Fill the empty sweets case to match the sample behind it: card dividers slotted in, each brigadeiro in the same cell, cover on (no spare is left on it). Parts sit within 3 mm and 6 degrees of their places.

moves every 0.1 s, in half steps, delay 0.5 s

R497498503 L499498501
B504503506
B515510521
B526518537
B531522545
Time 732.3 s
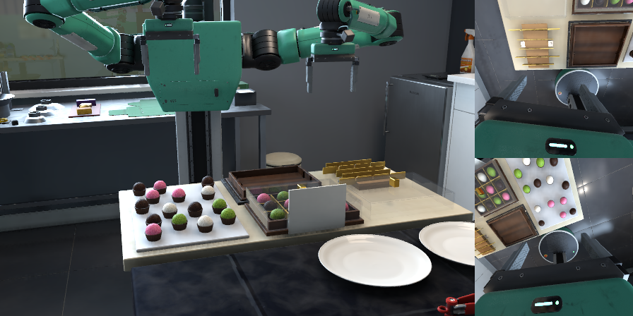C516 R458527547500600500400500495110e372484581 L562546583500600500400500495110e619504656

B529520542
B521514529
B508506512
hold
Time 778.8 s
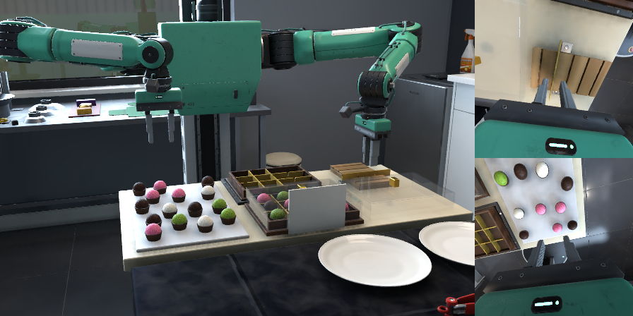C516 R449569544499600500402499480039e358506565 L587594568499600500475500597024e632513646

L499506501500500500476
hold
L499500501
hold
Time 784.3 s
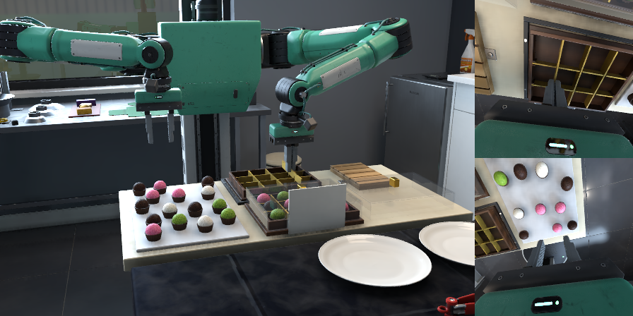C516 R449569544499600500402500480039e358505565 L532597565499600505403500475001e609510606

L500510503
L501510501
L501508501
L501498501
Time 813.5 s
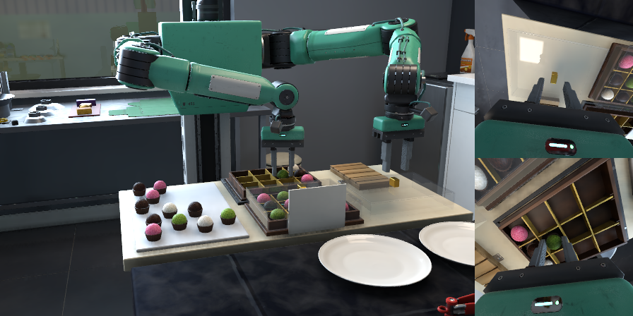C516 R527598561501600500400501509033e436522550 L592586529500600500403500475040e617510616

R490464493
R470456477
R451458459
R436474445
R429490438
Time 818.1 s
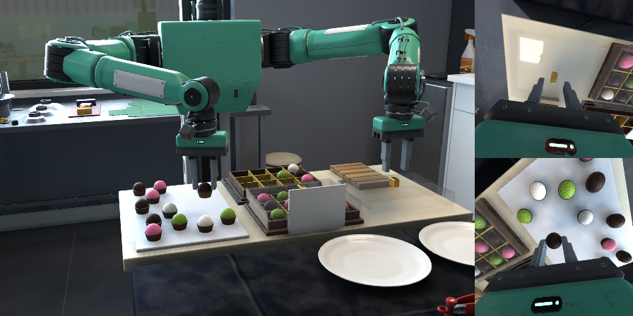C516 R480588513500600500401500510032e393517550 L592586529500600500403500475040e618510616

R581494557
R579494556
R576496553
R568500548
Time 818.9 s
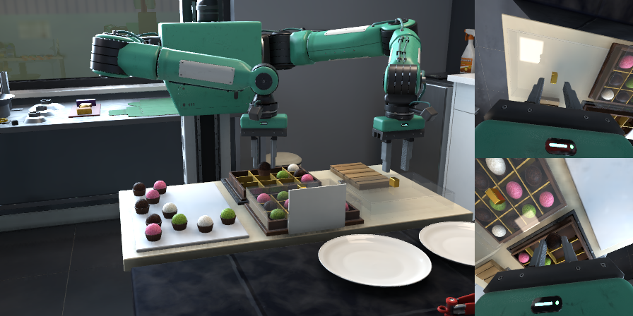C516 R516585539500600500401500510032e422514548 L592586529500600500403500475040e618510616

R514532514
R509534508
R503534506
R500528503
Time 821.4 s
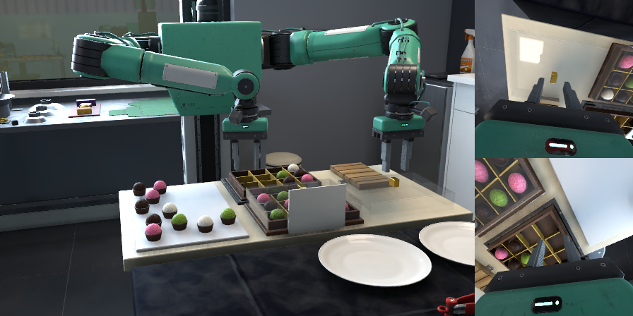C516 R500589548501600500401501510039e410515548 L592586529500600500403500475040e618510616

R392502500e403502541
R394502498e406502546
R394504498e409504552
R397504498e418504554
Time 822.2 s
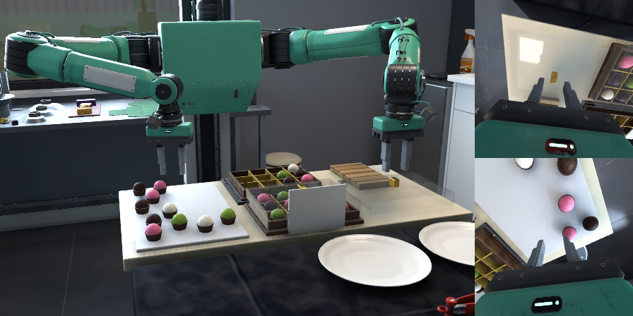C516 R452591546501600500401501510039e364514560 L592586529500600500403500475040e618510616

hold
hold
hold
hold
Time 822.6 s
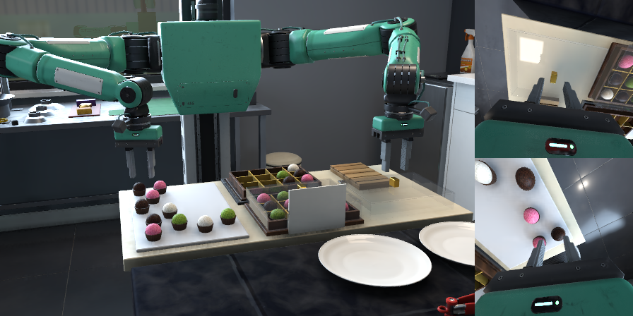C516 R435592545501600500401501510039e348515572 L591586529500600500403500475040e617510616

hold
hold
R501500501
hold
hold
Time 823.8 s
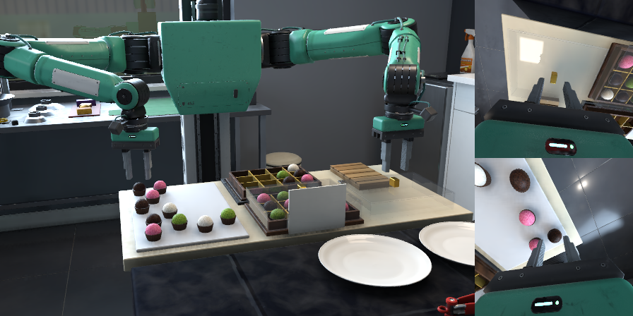C516 R433593545500600500401500510039e346515573 L592586529500600500403500475040e617510616

hold
R499498501500500500497
R499498501500500500496
hold
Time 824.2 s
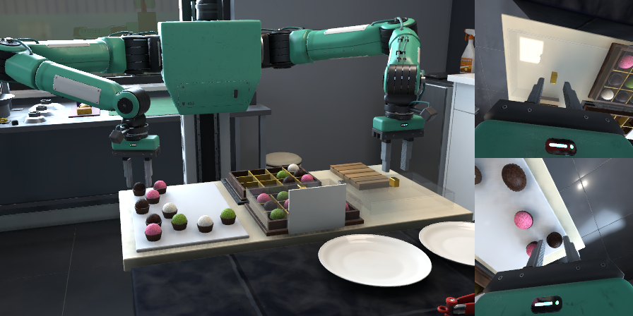C516 R433599545500600500401500510039e347518573 L592586529500600500403500475040e617510616

R500498503499500499497
hold
hold
R500496500500500500497
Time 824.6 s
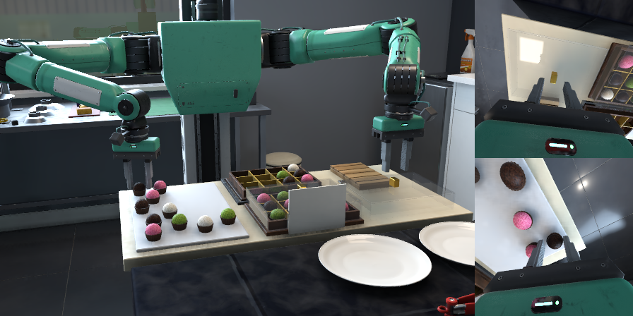C516 R433600545500600500401500510036e347518572 L592586529500600500403500475040e617510616

R501480501
R507460504
R529444511e519472485
R554438516
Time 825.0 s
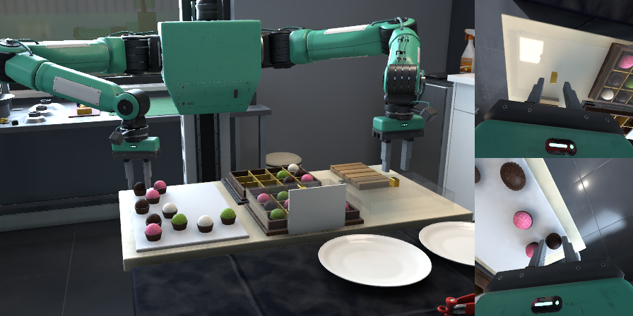C516 R433600545501600500401501510033e347518573 L592586529500600500403500475040e617510616

R577452524
R591474529
R598490530
R598496530e592490447
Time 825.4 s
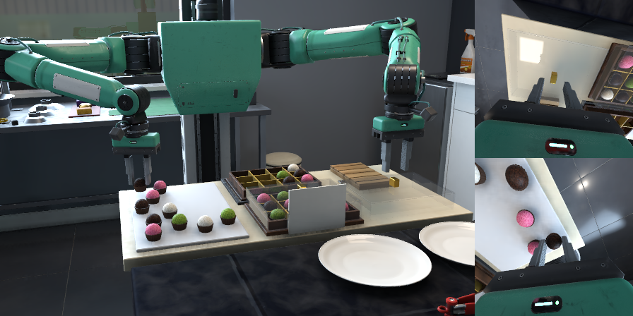C516 R433596545501600500401501510033e346517573 L592586529500600500403500475040e617510616

R598496530
R598494530
R598496530
R597496532
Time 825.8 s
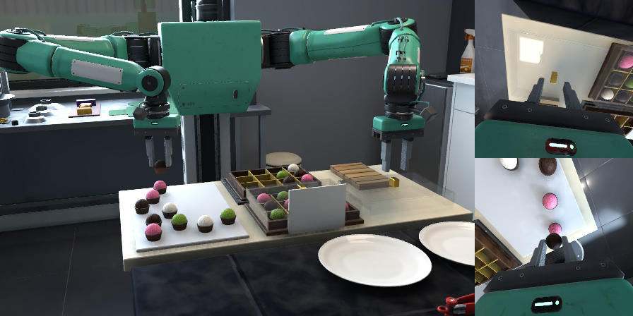C516 R449586550501600499401501510033e358512564 L592586529500600500403500475040e617510616

R596496530e600498476
R597496529
R597496529500500500500
R596496530
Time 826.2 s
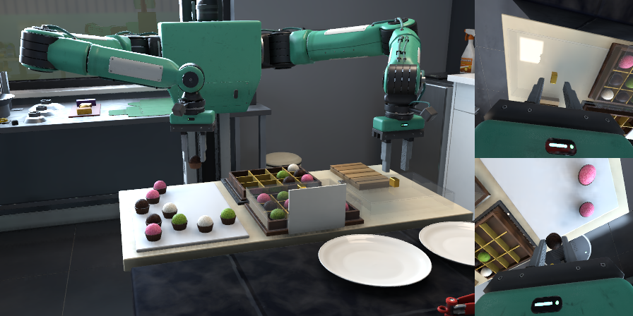C516 R471585557500600500401500510033e380510554 L592586529500600500403500475040e617510616

R590498527
R580504526
R561510520
R544514514
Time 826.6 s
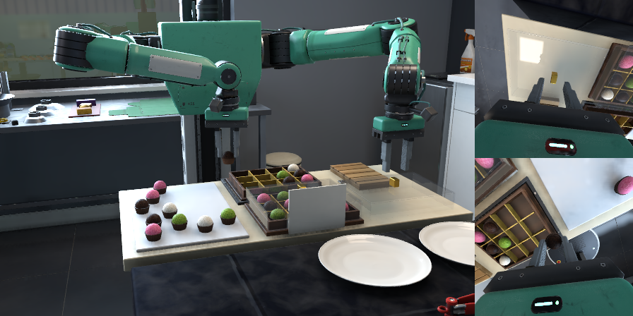C516 R493585563500600500401500510033e403510549 L592586529500600500403500475040e618510616

R531522511
R524528509
R519532509
R513536507e521518504
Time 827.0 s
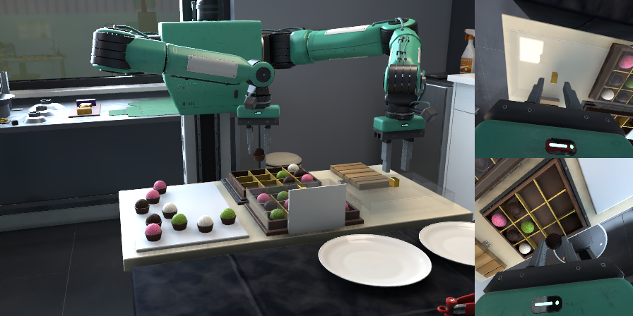C516 R512585569500600500401500510033e424512549 L592587529500600500403500475040e617510616

R506534503
R500528500
R499514501
hold
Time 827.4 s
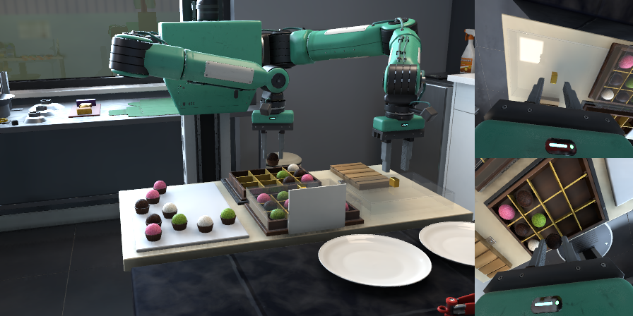C516 R522590573500600500401500510033e433515550 L592586529500600500403500475040e617510616

hold
hold
hold
R496498502
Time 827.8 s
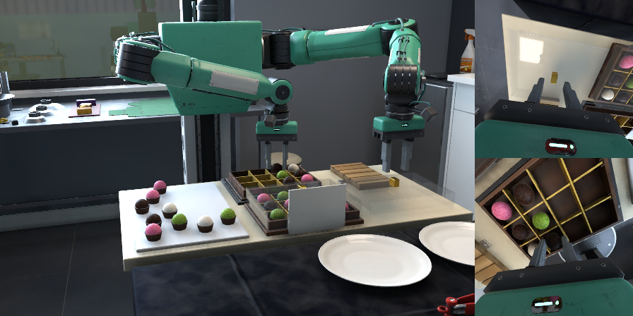C516 R524598573500600500401500510033e436519550 L592586529500600500403500475040e617510616

R494498500
hold
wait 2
R499498501500500500506
hold
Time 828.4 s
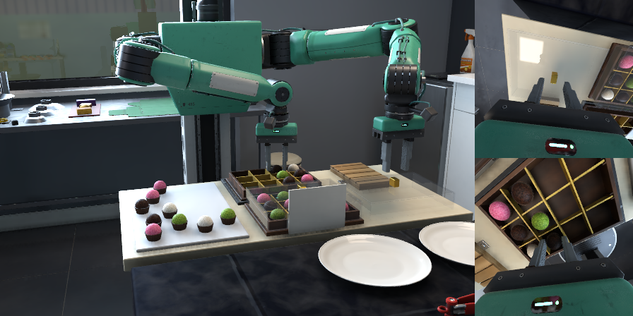C516 R524598573500600500401500510033e436519550 L592586529500600500403500475040e617510616

hold
hold
R496488502
R492470500
R473458494
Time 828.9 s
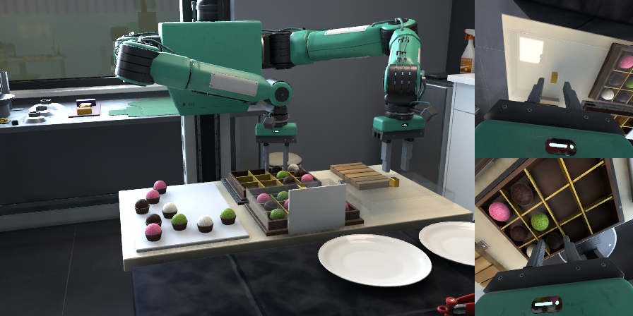C516 R524598573500600500401500510039e436519550 L592586529500600500403500475040e617510616

R443456484
R417466477
R402484473
R400498471
R400502471
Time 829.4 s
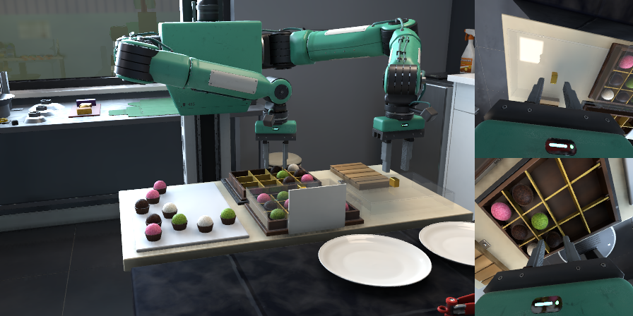C516 R524597573500600500401500510039e435518550 L592587529500600500403500475040e617510616

R397504471e400494510
R399504473
R400502471
R399504470
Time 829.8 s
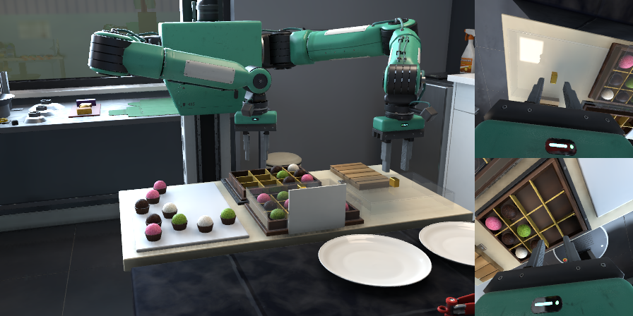C516 R507589568501600500401501510039e417513548 L592586529500600500403500475040e617510616

R399504470
R400504471e403500538
R402504473e415498540
R407504475
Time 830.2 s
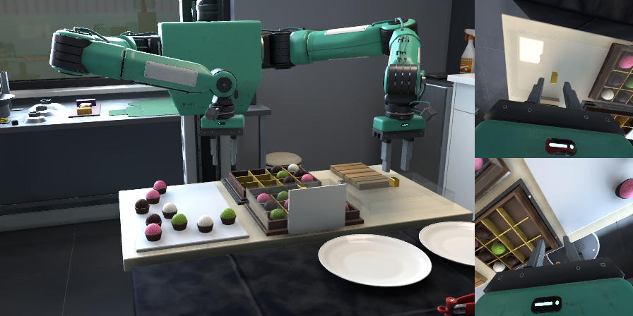C516 R488590561501600500401501510039e395512550 L592586529500600500403500475040e618510616

R424508478
R449510484
R473506494
R490502499
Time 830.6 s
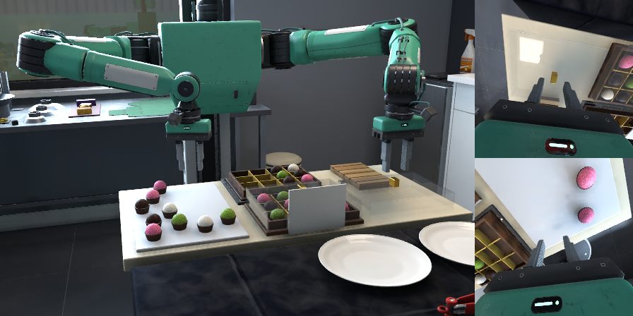C516 R463591553501600500401501510039e372513557 L592586529500600500403500475040e618510616

hold
hold
hold
hold
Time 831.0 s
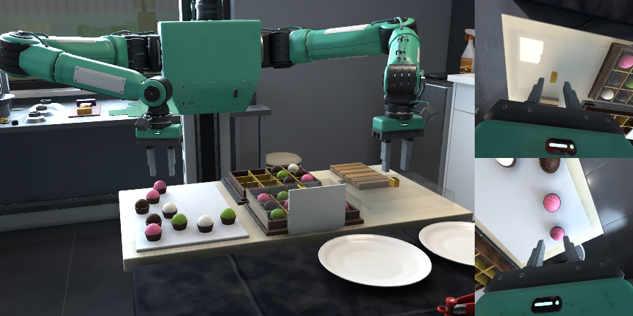C516 R447593548501600500401501510039e357514565 L592586529500600500403500475040e618510616

hold
hold
R501498501
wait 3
R500512503
R500526503
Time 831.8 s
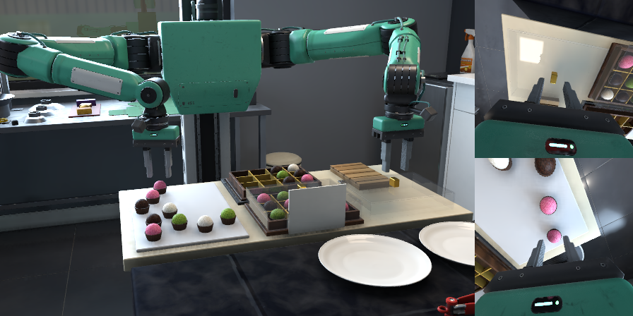C516 R446593547500600500401500510039e357514565 L592586529500600500403500475040e617510616

R499530501
R499524501
R499512501
hold
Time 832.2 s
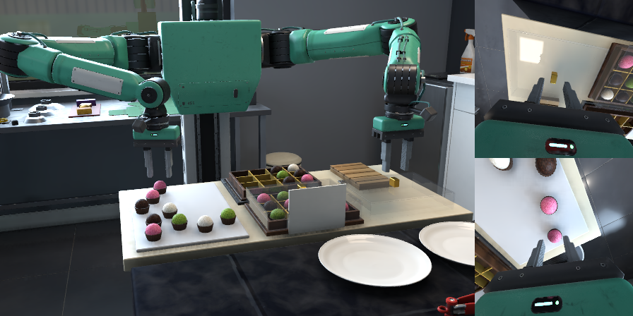C516 R446593547500600500401500510039e357514565 L592586529500600500403500475040e617510616

R500500503
R500500503500500500497
hold
R499498501500500500497
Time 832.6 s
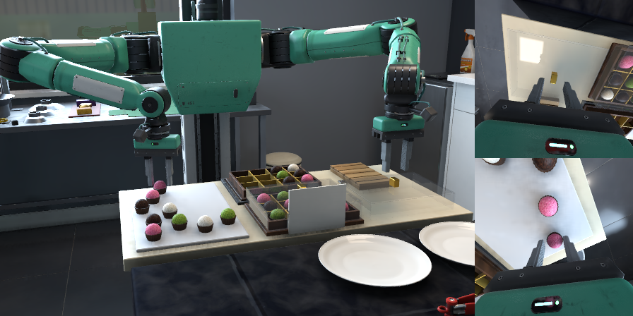C516 R446599548500600500401500510039e358517564 L592586529500600500403500475040e617510616

hold
R499498501500500500497
hold
R501498501
R513486504
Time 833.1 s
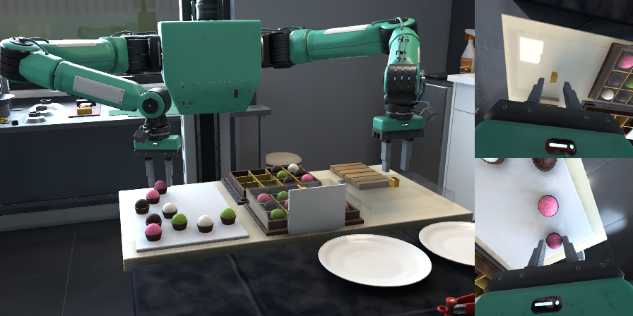C516 R446600548500600500401500510036e358517564 L592586529500600500403500475040e617510616

R528474505
R555470509499500499497e549484472
R581472511499500499496e574482460
R595476513
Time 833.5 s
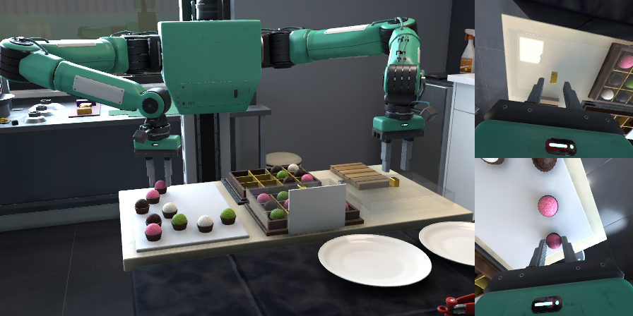C516 R446600548500600500401500510031e358517564 L592586529500600500403500475040e617510616

R599480514
R598482516
R599480514
R599482514e598492475
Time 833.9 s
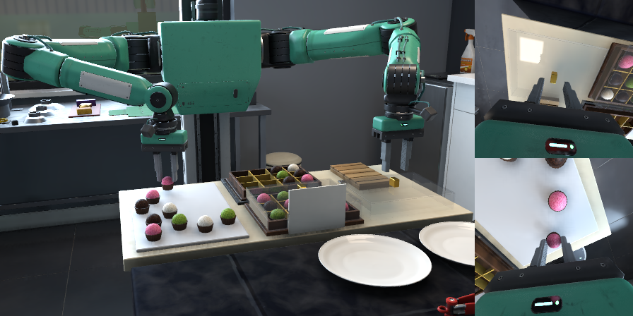C516 R453596549500600500401500510029e363515561 L591586529500600500403500475040e617510616

R597482515
R597482515
R592486513
R577496512501500499500
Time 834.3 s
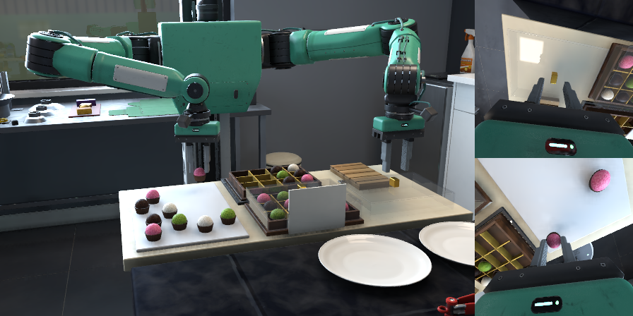C516 R472592551500600500401500510028e383513552 L592586529500600500403500475040e618510616

R557506510
R541516506
R531522505
R523530505
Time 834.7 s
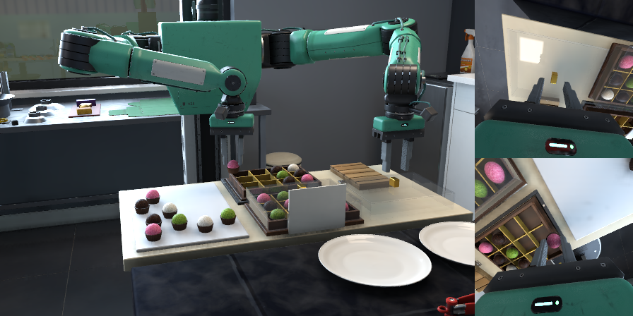C516 R497587555500600500401500510028e405512548 L592586529500600500403500475040e618510616

R514536502
R506534503
R500528500
R499516501
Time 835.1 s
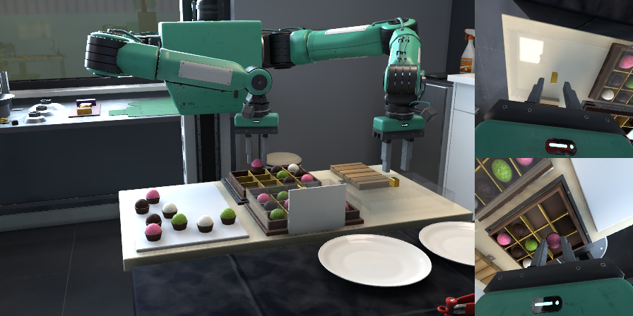C516 R511589557500600500401500510028e419514548 L592586529500600500403500475040e617510616

hold
hold
R497498503
R497496503
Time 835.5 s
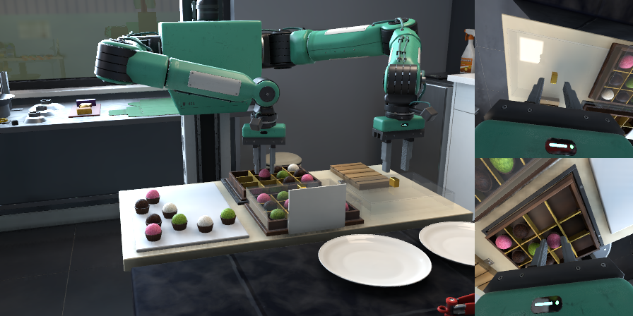C516 R515595558500600500401500510028e424519548 L592586529500600500403500475040e617510616

hold
hold
hold
hold
R497498500
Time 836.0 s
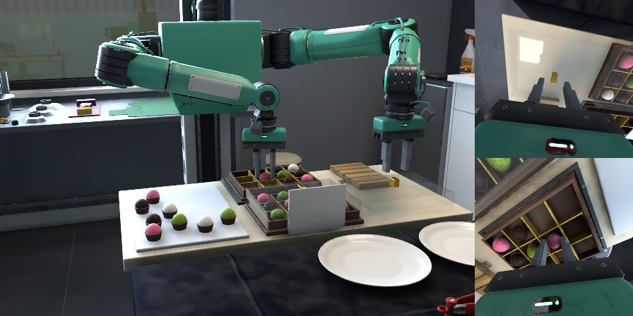C516 R515598558501600500401500510028e424520548 L592587529500600500403500475040e617510616

hold
hold
hold
R497498503500500500511
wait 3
R497488497
R496472496e497480500
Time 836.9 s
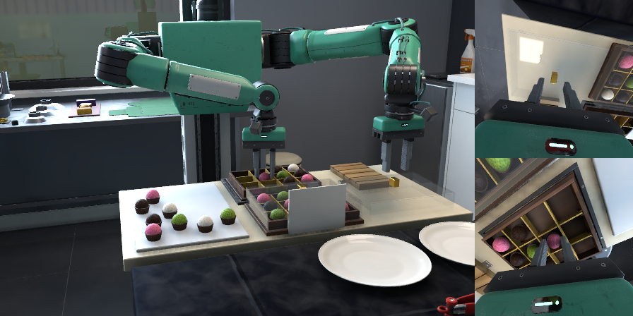C516 R515598558501600500401501510028e424520548 L592586529500600500403500475040e618510616

R490462479
R478462451
R468472429
R464486419
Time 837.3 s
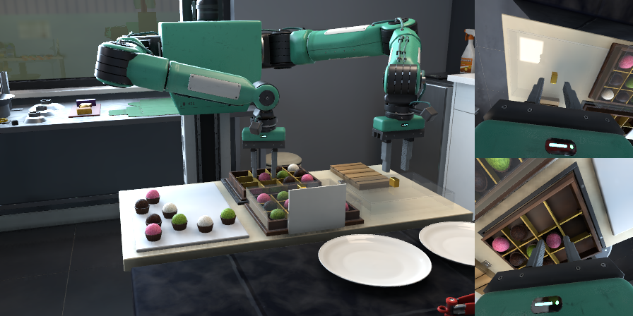C516 R515598558501600500401501510039e424520548 L592586529500600500403500475040e618510616

R462498415
R462502412
R462502412
R462502412
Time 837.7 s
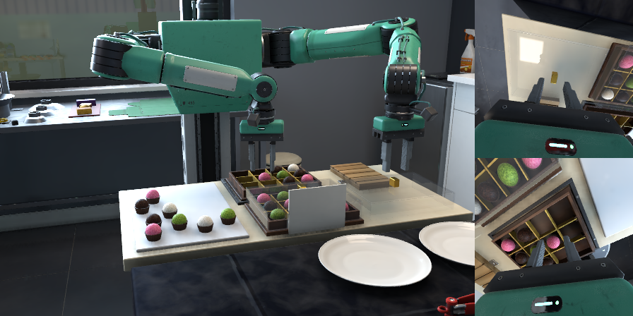C516 R513591552501600500401501510039e421515548 L592586529500600500403500475040e617510616

R462502412
R461502413
R463504417
R466506423
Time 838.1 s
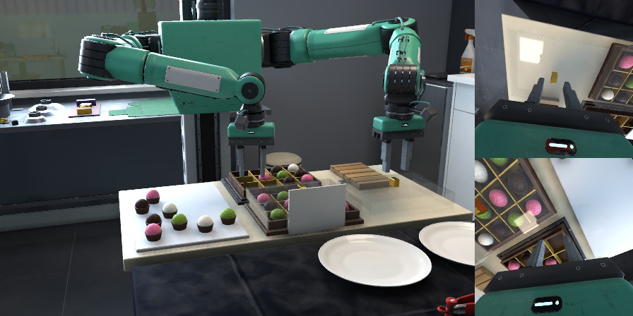C516 R505590533501600501401500510039e414516548 L592586529500600500403500475040e618510616

R472506437497500500500
R482508458
R491506480
R496502496
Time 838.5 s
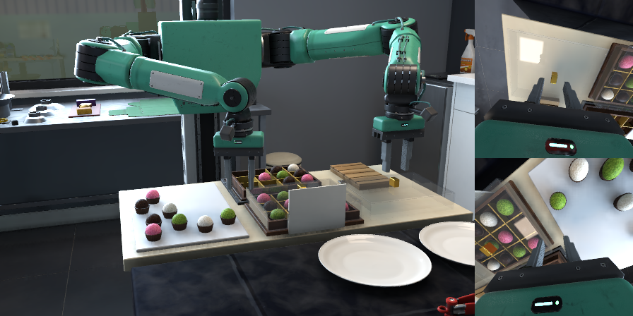C516 R498591512501600501401501510039e412518548 L592586529500600500403500475040e618510616

R497498500
hold
hold
hold
